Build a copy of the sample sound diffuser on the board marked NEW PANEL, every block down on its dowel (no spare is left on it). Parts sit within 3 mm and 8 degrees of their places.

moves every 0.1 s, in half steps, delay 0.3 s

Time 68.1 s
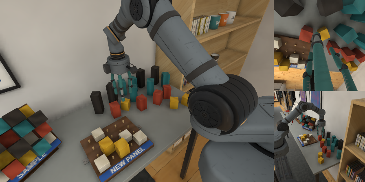C535 R478609403500600500495500600072e508511359

R500522506
R500512502500502500500
hold
hold
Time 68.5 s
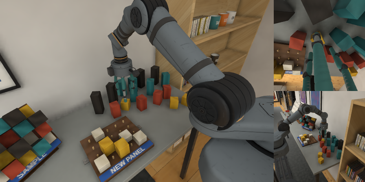C535 R479616408500600500496500600072e508515364

hold
R498516500
R498530500
R498536500
R498532500502500502500
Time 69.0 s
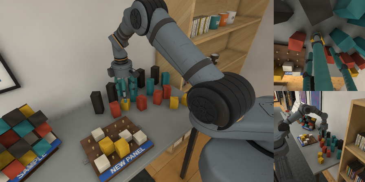C535 R479617408500600500497500600072e507516364

R500526500
R502520498
hold
hold
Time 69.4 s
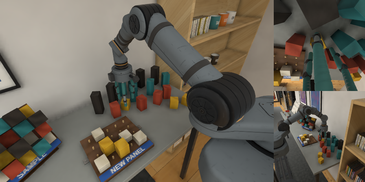C535 R479624408499600500497500600072e506520365

hold
R500500500500500500460
hold
hold
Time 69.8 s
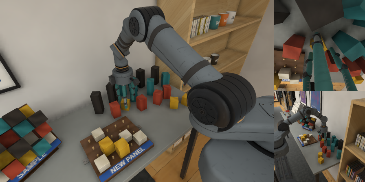C535 R479626408499600500497500600072e506521366

hold
hold
hold
hold
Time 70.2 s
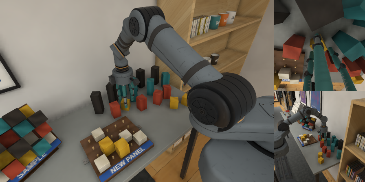C535 R479626408499600500497500600055e506521366

hold
hold
hold
R500490500
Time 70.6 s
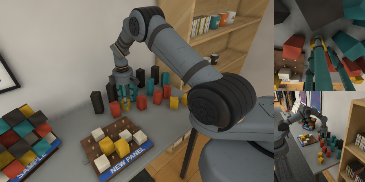C535 R479626408499600500497500600051e506521366

R500478500
R500460500
R500442498
R500420498
